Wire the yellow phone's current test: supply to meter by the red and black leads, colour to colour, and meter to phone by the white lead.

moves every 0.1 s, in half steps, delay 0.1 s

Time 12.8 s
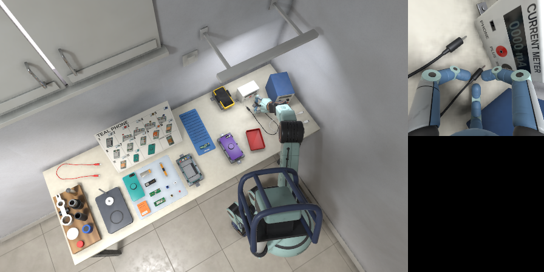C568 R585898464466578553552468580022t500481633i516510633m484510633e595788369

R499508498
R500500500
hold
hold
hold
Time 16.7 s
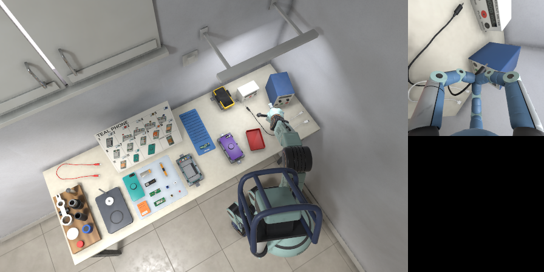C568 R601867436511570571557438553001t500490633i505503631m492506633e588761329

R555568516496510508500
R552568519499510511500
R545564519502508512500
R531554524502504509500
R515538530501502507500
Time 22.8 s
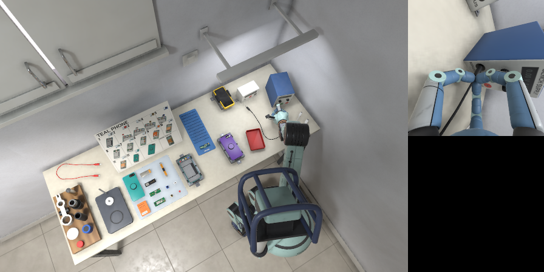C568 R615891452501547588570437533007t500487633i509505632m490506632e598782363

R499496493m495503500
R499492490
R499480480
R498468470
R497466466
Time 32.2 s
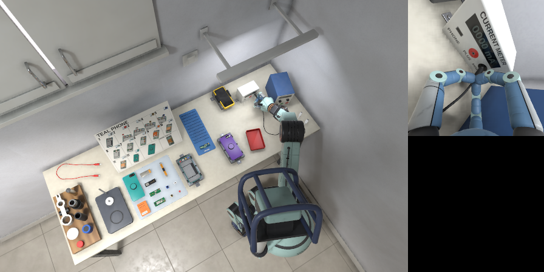C568 R585891471461553575566459563002t500490632i505503631m491506632e596789370

R495498510i498499499
R493500511m504497497
R492500512
R490500513
R490500516
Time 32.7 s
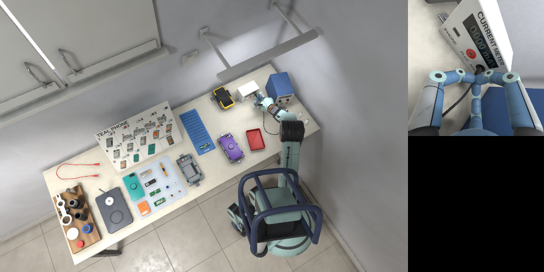C568 R585891472461550577566457562002t500490631i504503630m490506632e596790371

R490502516
R492500515
R490500516
hold
hold
R495500507
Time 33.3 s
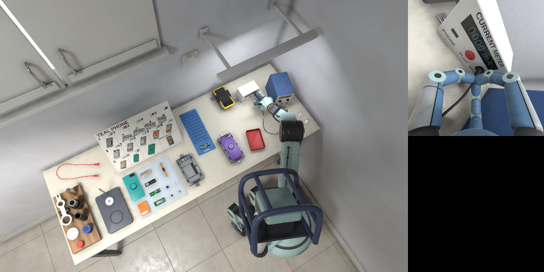C568 R585891473461550577566457562002t500489631i504503629m490506631e596791372

R498500501
R502500496
R502500493
R502500493t500503499i500499500m504497498
hold
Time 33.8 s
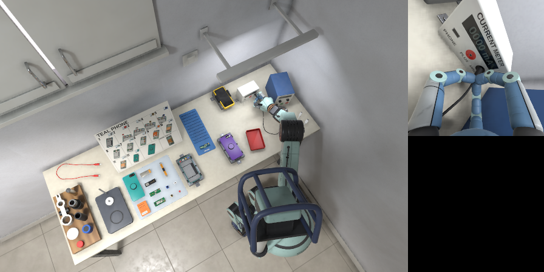C568 R585891473461550577566457562001t500490632i505503631m491506632e596790371

Ri499499499
Rt500504498m504496497
Ri498499499
Rt500500498i501500499m502498497
R502500496t500494500i507504501m496501499
Rt500490501i511506502m493503500
R499496496t500492501m492503501
R498494494i506503501
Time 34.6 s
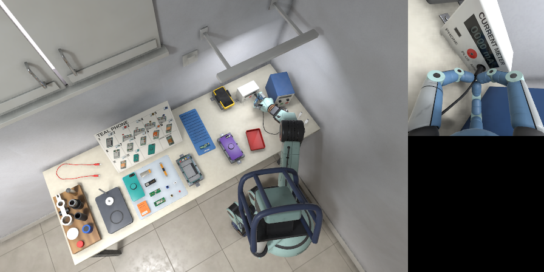C568 R585891472461550577566457562011t500485633i511506632m489507632e597790371

R498490491
R496478483
R492470472
R491468468
R492472472
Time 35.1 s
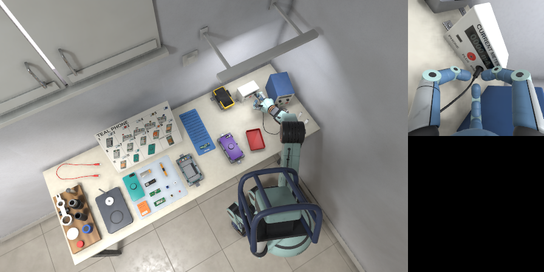C568 R584887468461550577566457562022t500481633i516509633m483510633e596786367

R496482485
hold
hold
hold
R488488489491508492500
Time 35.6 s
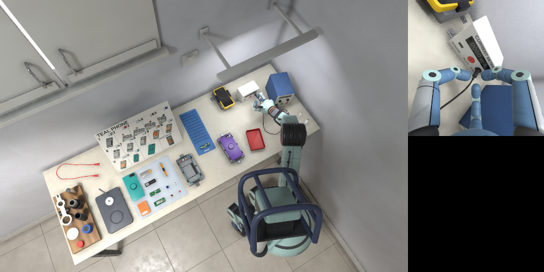C568 R583883464461550577566457562022t500481633i516509633m483510633e595782363

R472472476481518484500
R456452461480522486500
R447444450481522490500
R441436443483522496500
R436430436485522497500
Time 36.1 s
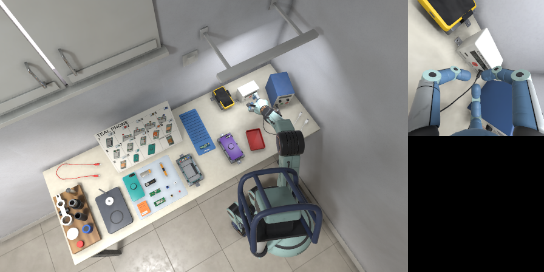C568 R574873455478564573572459557022t500481633i517509633m483510633e587771349

R434428435488514489500
R433430436490506482500
R433432436492510494500
R432432435492516506500
R433432433491520508500
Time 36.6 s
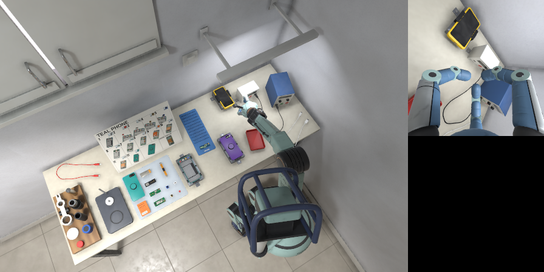C568 R556853438492572569576459550022t500481633i517509633m483510633e584761326

R433432436488524508500
R431430438488526508500
R434432441487524506500
R441438445487522506500
R450446453487518503500
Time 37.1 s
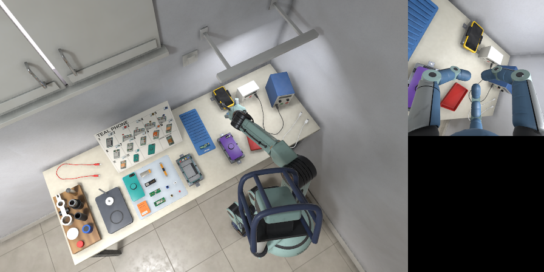C568 R539834420503578562588468536022t500481633i517509633m483510633e587757314

R462460467490514501500
R473474478493510501500
R487488490
hold
R500500500
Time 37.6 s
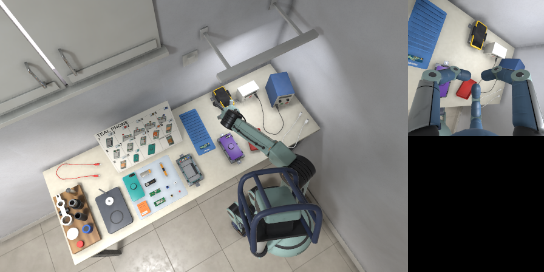C568 R531826413508582557591471529022t500481633i517509633m483510633e586757315

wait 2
B500501500
B501503500
B501505500
B501507500
B502509500
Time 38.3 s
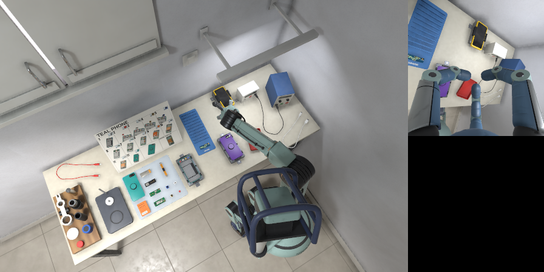C568 R530826413507582557591471529022t500481633i517509633m483510633e585757314

B503511500
B503512500
B503514500
B503517500
B504519500
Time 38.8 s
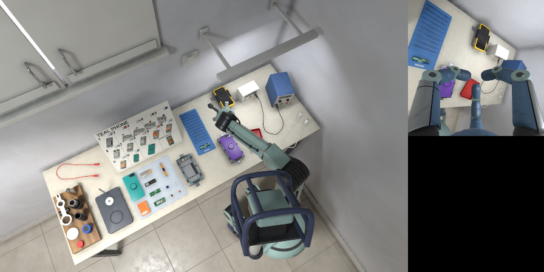C568 R525826410507582557591471529022t500481633i517509633m483510633e579757312

R497500500 B505520501
B505522501
B505523500
B505525500
B506527500
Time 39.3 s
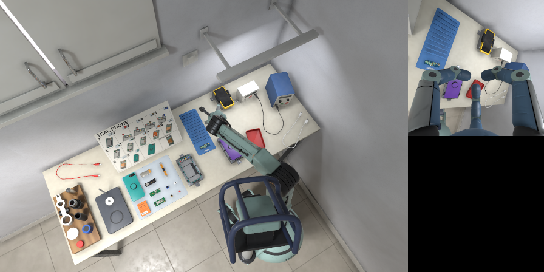C568 R514826405507582557591471529022t500481633i517509633m483510633e569757307

B506528500
B506529500
B507531501
B507532501
B508533500
